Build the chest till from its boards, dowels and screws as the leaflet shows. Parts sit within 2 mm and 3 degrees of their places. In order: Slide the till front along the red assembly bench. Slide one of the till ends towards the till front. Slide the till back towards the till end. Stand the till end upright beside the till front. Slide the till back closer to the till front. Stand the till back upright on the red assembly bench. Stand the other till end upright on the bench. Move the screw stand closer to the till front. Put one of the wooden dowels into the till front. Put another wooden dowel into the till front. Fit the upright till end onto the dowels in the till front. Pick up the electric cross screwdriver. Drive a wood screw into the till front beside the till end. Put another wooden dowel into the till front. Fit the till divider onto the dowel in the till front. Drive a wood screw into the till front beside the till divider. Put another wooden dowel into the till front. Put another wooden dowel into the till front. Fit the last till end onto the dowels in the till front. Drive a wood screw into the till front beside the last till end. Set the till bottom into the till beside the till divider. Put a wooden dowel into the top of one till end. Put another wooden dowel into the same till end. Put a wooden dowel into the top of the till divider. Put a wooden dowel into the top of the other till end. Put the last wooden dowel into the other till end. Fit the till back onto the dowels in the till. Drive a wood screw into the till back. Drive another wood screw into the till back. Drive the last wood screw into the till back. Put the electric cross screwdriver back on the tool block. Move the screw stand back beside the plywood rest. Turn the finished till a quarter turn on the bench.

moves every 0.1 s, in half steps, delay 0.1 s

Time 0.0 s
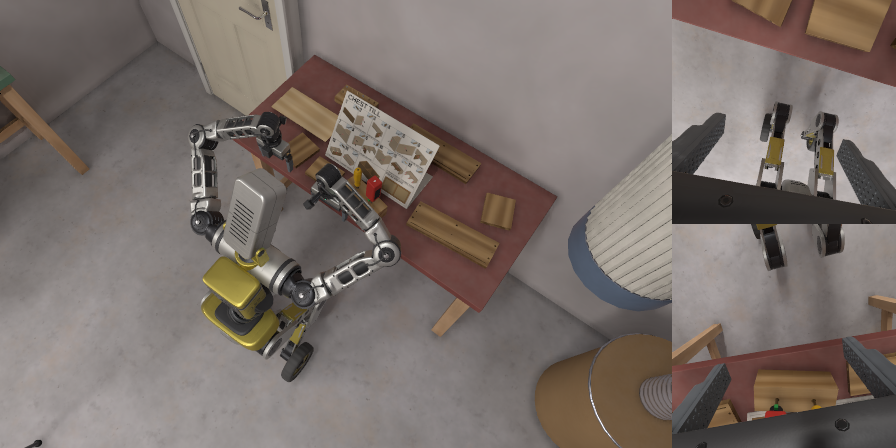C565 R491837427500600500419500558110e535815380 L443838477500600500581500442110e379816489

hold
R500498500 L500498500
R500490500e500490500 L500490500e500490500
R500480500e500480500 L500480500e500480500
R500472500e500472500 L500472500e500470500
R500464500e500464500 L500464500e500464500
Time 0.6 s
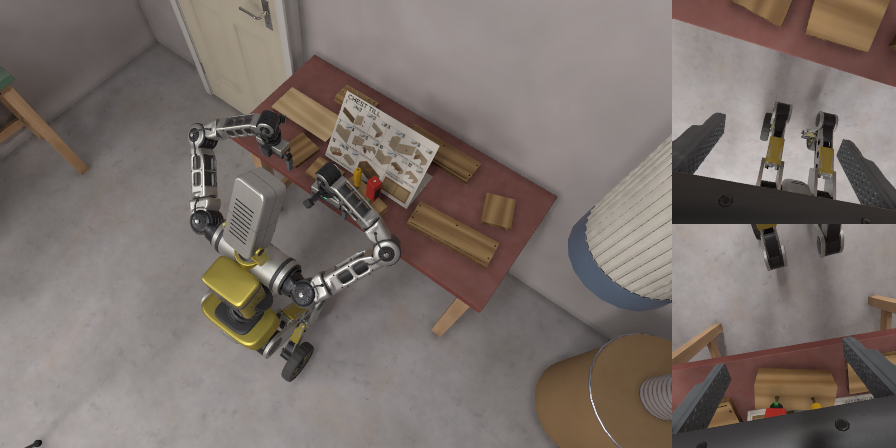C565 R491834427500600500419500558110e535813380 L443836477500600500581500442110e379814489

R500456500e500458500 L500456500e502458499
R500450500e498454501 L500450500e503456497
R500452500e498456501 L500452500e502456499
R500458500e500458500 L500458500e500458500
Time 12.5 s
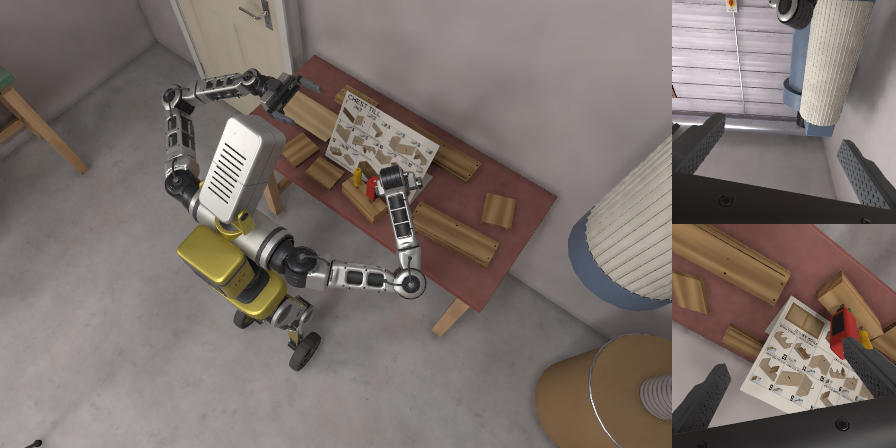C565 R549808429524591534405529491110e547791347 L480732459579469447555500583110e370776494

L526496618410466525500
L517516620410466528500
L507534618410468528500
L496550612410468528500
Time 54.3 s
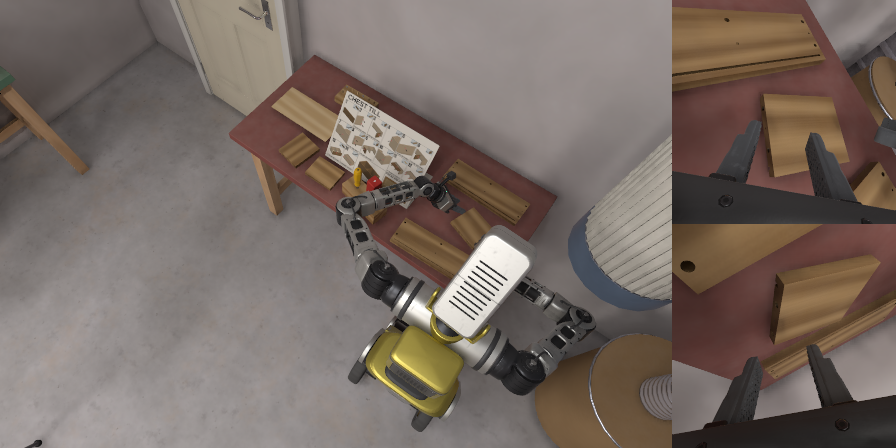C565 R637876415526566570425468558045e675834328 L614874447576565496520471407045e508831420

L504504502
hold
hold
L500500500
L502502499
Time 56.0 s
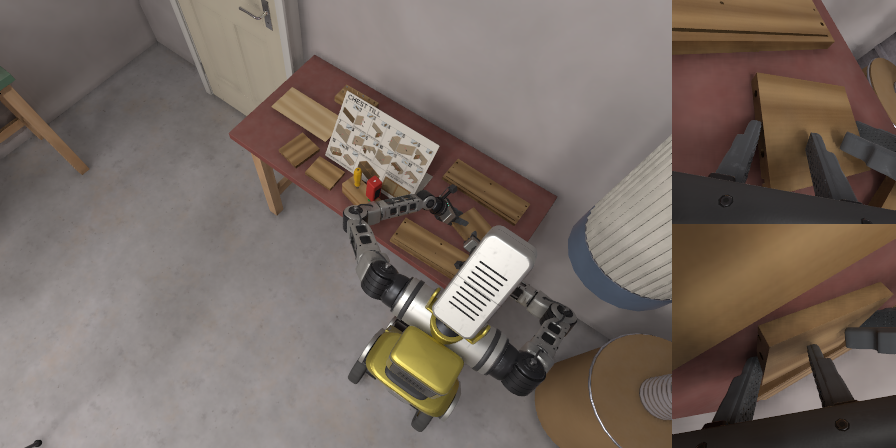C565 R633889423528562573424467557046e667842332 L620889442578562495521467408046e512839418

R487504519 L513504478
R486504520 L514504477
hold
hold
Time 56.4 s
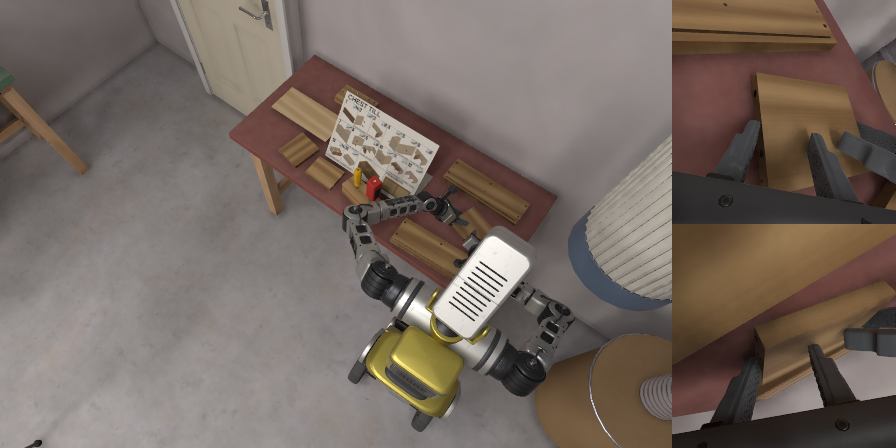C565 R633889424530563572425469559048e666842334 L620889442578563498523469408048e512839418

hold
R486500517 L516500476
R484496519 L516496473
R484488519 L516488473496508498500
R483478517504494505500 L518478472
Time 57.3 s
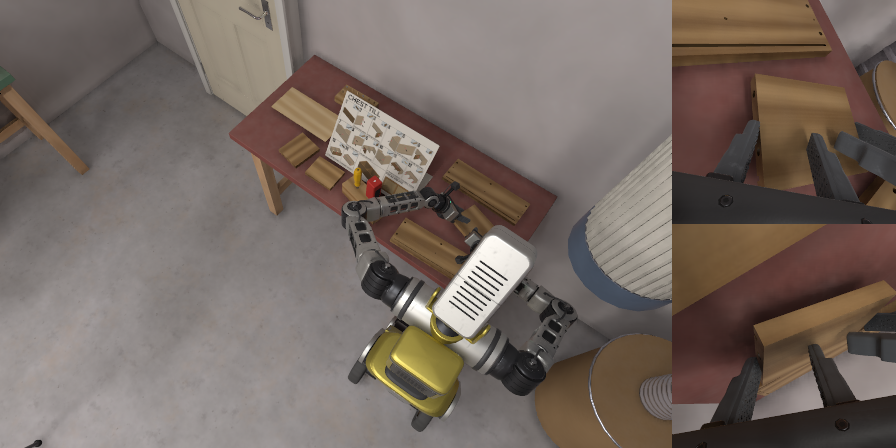C565 R633883424528567569427469560048e667840335 L619882442575567498526469409048e511835420

R474444509494488526500 L509454461477502517500
R470442508491486529500 L505452456474502519500
R464444504491486532500 L499454453473500524500
R460446500489486533500 L495456449471500525500
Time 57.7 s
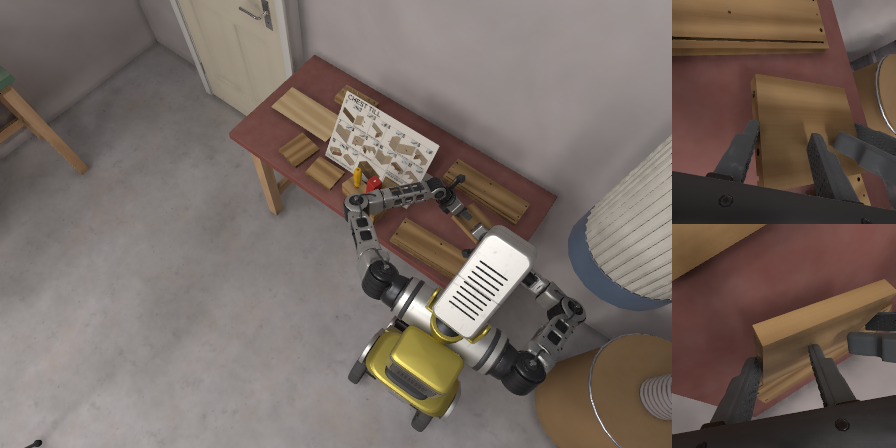C565 R631874423513578561430464562048e670834335 L617872440563578493536463414048e513828423

R456448495488486535500 L491460444468500525500
R452452494487486537500 L486464444467500523500
R448456492487488537507 L484466442467500523500
R446460489486490536500 L480470440467498523500
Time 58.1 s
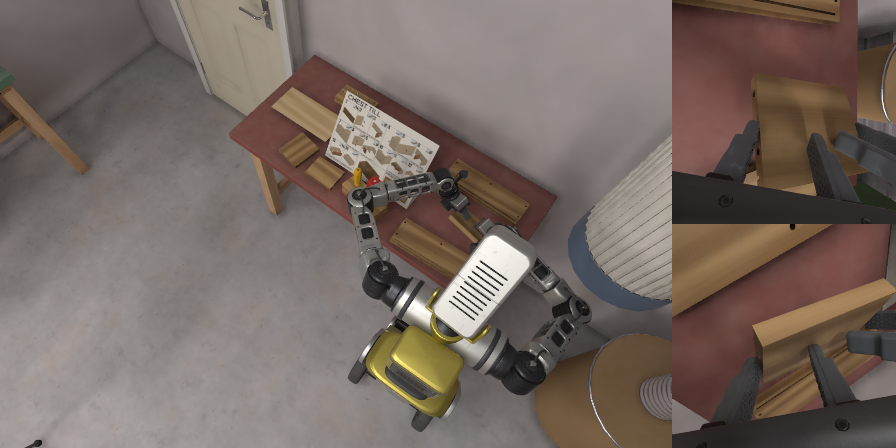C565 R625865418491588547435459564048e672829335 L610864435545588482550459424048e516822425

R443466486486490536500 L479474439467498520507
R443470486486490536500 L477478440467498520500
R443476486486492536500 L477484440464496520500
R443482486486492536500 L479490442464496520500
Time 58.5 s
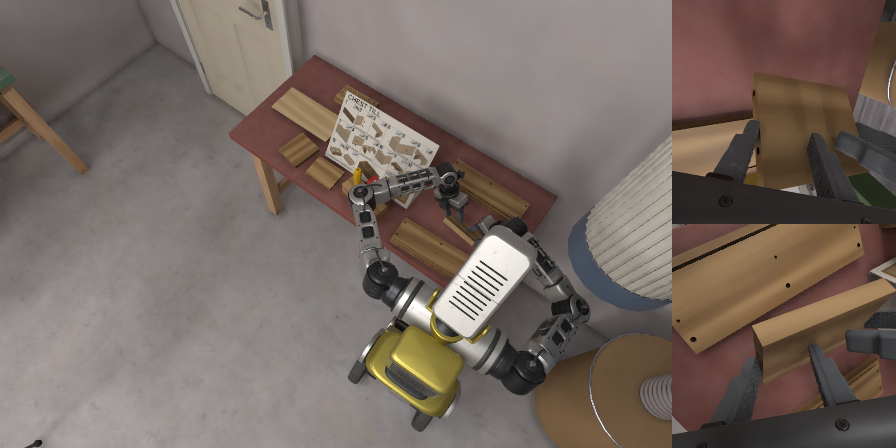C565 R617860410467591527441458569048e671829336 L601859426525590466565458437048e518818426

R444488487483492536500 L479494445464494520500
R447490488483494536500 L480496446466494519500
R448496489482496534500 L482500449465494517500
R452500491482496534500 L486506454465492517500
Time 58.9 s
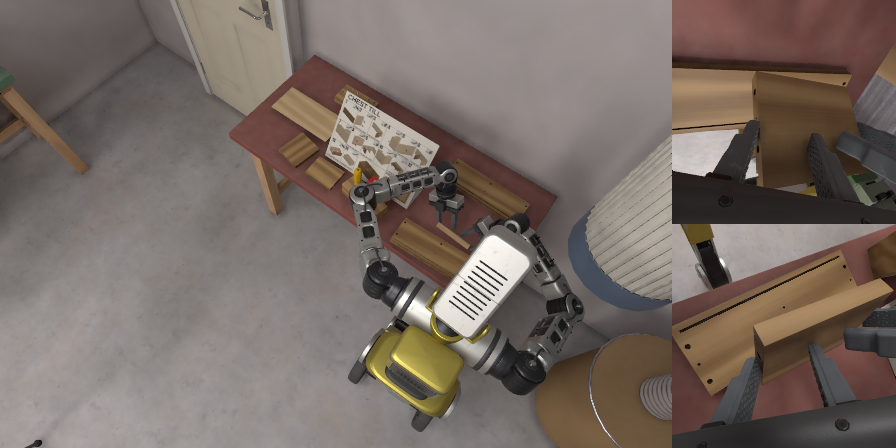C565 R610859405450586509445460573048e669831338 L593858420512586451575460447048e518818426

R456506495482496534500 L490512458465490517500
R461512497481496533500 L493516461465490517500
R464520502481498530500 L498522467466490516500
R470526505481500527500 L505528472469490513500
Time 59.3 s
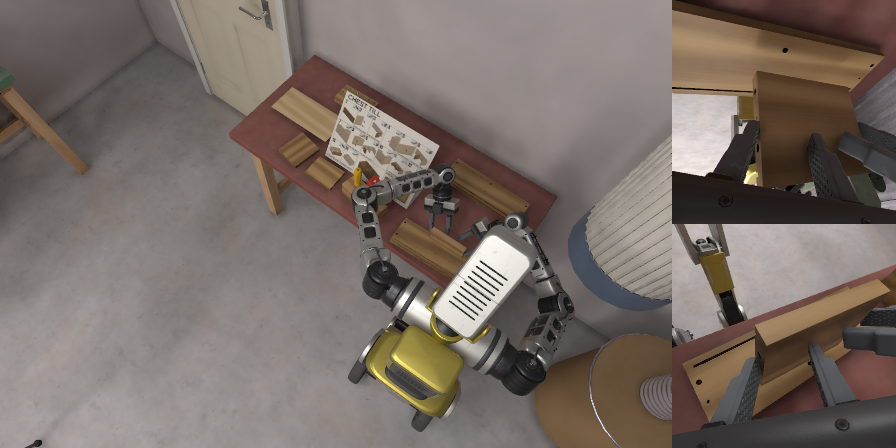C565 R605863401434575490448465578048e664835340 L588862415500575434585465460048e520821426

R474530507486500523500 L509532477474492509500
R477530510492502518500 L511532480480492504500
R478526511498504513500 L514530483487494500500
R481522511 L517524483
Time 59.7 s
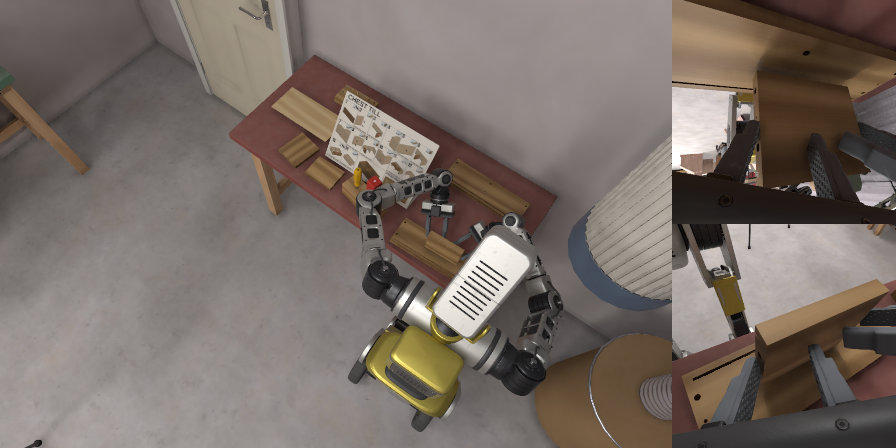C565 R604870401427565478449470580048e659839342 L586869414495565424590470468048e523826425

R481516511 L518516484
R479508513 L517512486
R481506514
hold
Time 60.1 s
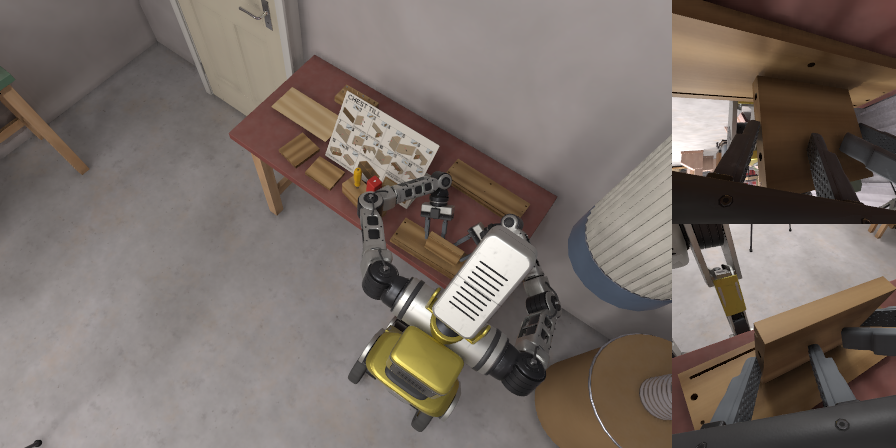C565 R604873400426564477449470580048e657841342 L586873414494564423590470468048e525828424

hold
hold
R482500510 L515500490
R485500507 L512498492
R491500502 L506498495
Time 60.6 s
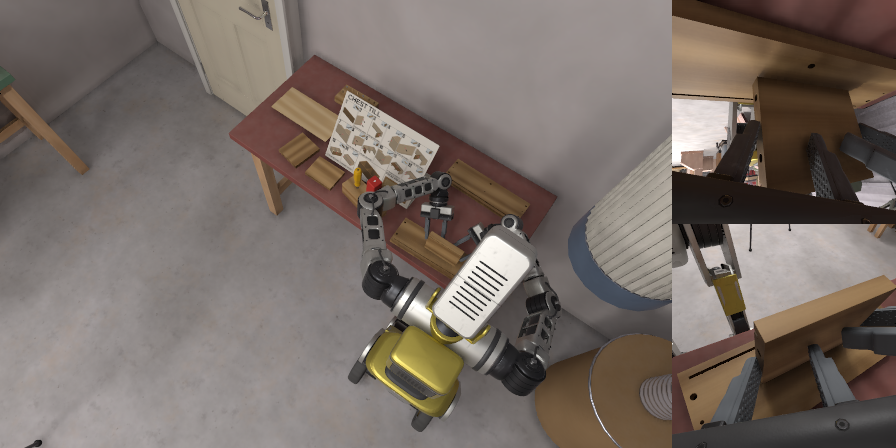C565 R604873400426564478449469581047e658841341 L586873414495564423590470469047e524828424

R499498496 L500498500
R508494491 L492496507496496495500
R515486484 L485490513
R521470482 L479472518
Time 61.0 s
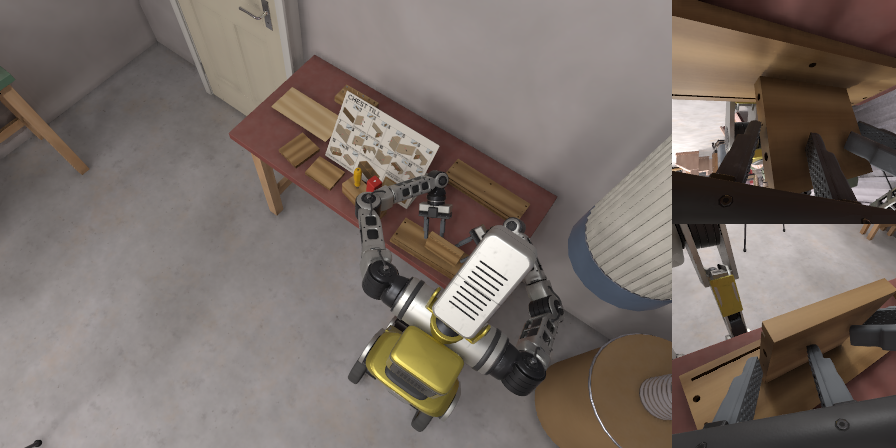C565 R606872398425563481452467581045e661842338 L584872415498562422590467471045e522828424

R521454482 L477456520
R515452484 L482456513
R509462489 L490464506
R505478496 L495478504
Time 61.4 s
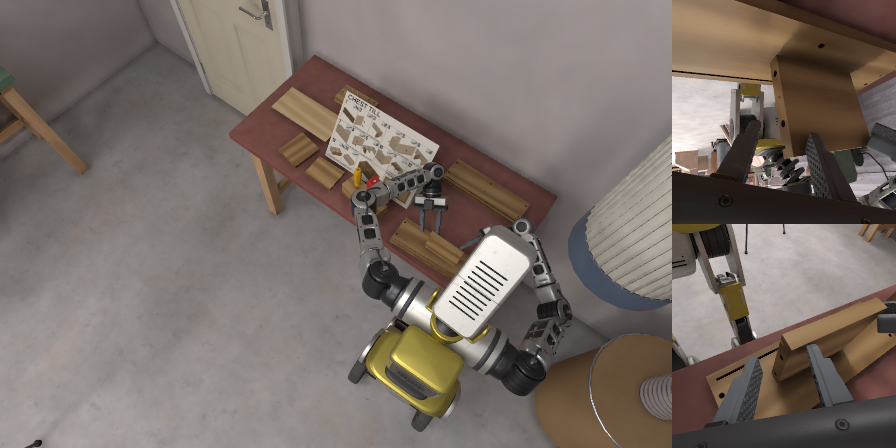C565 R609864395425563481452467581045e665841336 L580864418498563422590467471045e519825425

hold
R500500500
hold
hold
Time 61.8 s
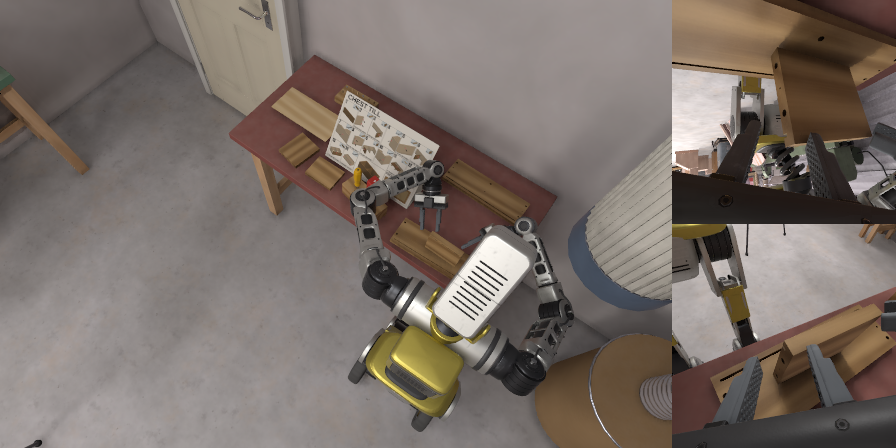C565 R609862395425563481452467581045e665840336 L580862418498562422590467471045e519824425

hold
hold
hold
R502482499 L500480500
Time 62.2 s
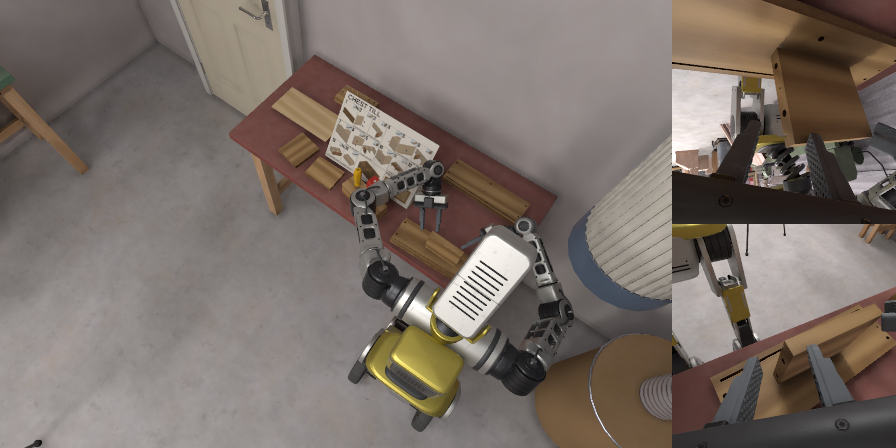C565 R609862395425563481452467581045e665840336 L580862418498562422590467471045e519824425

R505464496 L497460500
R521458490502500496500 L494448502
R540464482502500490500 L495446504e494470505
R559490473505502485500 L498462501e498466507
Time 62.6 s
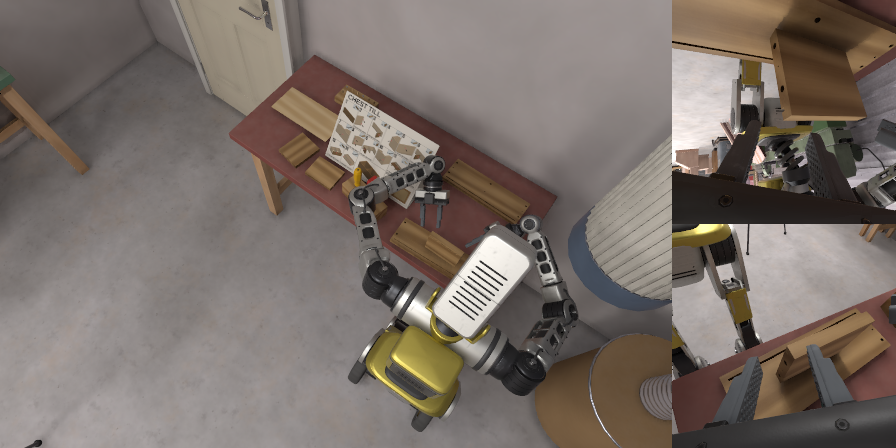C565 R614854392427566482451468581045e669836334 L579852419498563422590467471045e518819426

R573518466506504479500 L499486498e497482503
R582532461506504476500 L500498500e497494500
R587538460506504474500
R584540459506504474500
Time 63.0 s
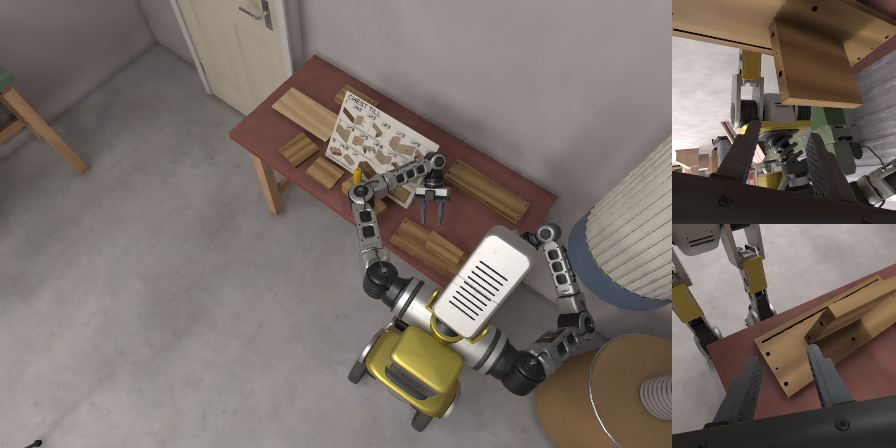C565 R632860384440579488448473581045e678835322 L579850419498562422590467471045e517816426

R581538459508502475500
R581538459508502475500e531488439
R579534460506504476500 L502502499503502497500
R568526468504504480500 L510508502507510486500
